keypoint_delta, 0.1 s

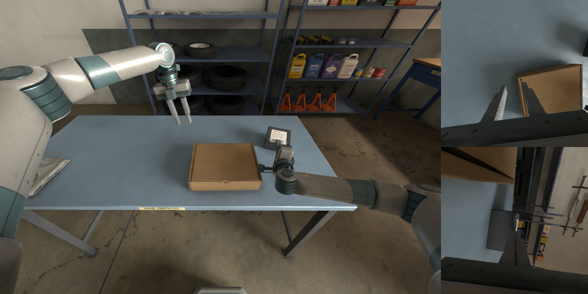R 273 500 579, 19 16 97, 5 -99 15, 0. L -161 389 598, 14 99 0, 99 -14 0, 40. Base. Head 0 42. Camera 581, 0 67 74, 100 0 0

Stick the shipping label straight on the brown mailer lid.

R500492501501496500501504498 L500500500 B500500500
